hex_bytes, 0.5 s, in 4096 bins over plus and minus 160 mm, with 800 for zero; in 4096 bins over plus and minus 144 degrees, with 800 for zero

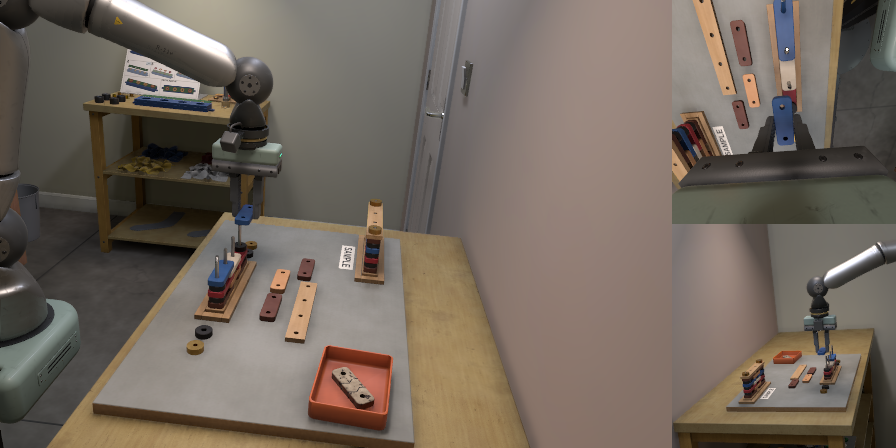R -128 359 910, 0 100 0, -100 0 8, 25. Base. Camera 501, 3 38 93, 100 -8 0

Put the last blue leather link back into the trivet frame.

8CB88D83D800800800CCA800800800
